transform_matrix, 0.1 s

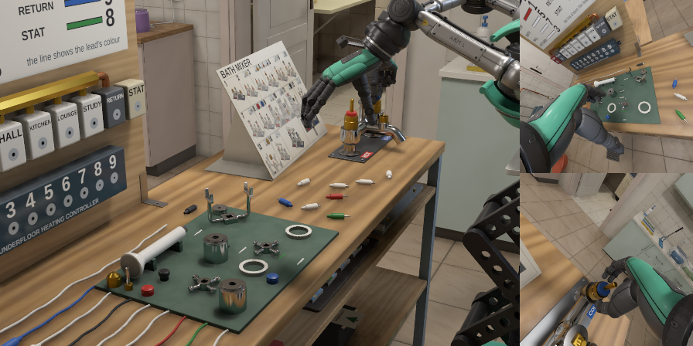R 505 -220 122, 0 -1 -100, 23 -97 1, 46, tips 14 16 124, 24 77 125, 6 77 125, -10 40 66, -21 39 60. L 312 494 273, 1 0 -100, -88 -47 -1, 96, tips 15 12 123, 21 -106 124, 4 -106 125, -13 -107 122, -28 -104 102. Base. Camera -166 1637 648, 46 -81 -36, -87 -49 0
right matrix: 0.972 0.233 -0.003 0.505 0.233 -0.972 -0.007 -0.220 -0.004 0.006 -1.000 0.122; gripper: 0.046; thumb: 0.014 0.016 0.124; index: 0.024 0.077 0.125; middle: 0.006 0.077 0.125; ring: -0.010 0.040 0.066; little: -0.021 0.039 0.060
left matrix: 0.475 -0.880 0.009 0.312 -0.880 -0.475 -0.001 0.494 0.005 -0.008 -1.000 0.273; gripper: 0.096; thumb: 0.015 0.012 0.123; index: 0.021 -0.106 0.124; middle: 0.004 -0.106 0.125; ring: -0.013 -0.107 0.122; little: -0.028 -0.104 0.102
base: 0.000 0.000 0.000

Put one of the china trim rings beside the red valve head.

right matrix: 0.927 0.374 -0.002 0.505 0.374 -0.927 -0.008 -0.220 -0.005 0.006 -1.000 0.126; middle: 0.006 0.078 0.126; ring: -0.010 0.040 0.065
left matrix: 0.475 -0.880 0.009 0.312 -0.880 -0.475 0.000 0.494 0.005 -0.008 -1.000 0.273
